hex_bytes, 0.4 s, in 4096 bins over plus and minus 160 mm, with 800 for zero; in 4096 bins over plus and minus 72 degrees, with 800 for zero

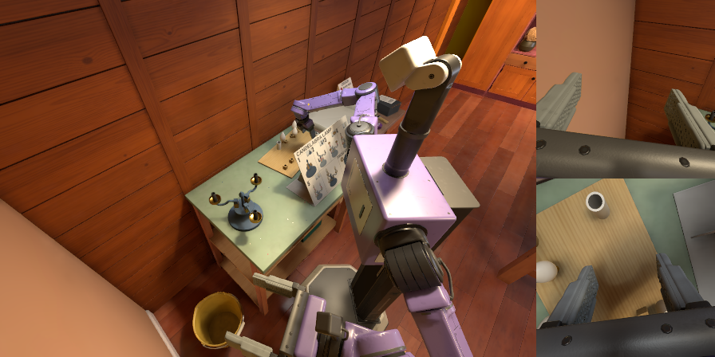R 202 875 1194, 32 92 21, 61 -3 -79, 66. L -52 455 132, -93 7 35, 36 13 92, 94. Base. Camera 1001, -3 72 69, 100 4 0

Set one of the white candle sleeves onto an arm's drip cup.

AFF6F2AAC8088A58424B3800800800800800800000800800800
